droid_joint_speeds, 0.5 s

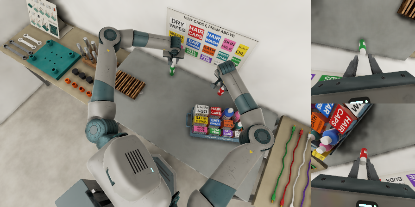R joints 93 3 -88 66 -108 88 -103, 773 38 981, 34 -8 -94, 24 97 0, 24. L joints 113 47 -124 93 -96 70 84, 710 412 956, 26 21 -94, -63 78 0, 40. Torso joints 674. Base. Camera 116 -85 1890, 27 33 -90, 73 -68 -3

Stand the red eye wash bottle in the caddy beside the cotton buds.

[0.16, 0.37, 0.12, 0.43, 0.13, 0.35, 0.40, 0.83, 0.00, 0.00, 0.00, 0.00, 0.00, 0.00, 0.00, 0.69, -0.001, 0.000, 0.000, 0.000]
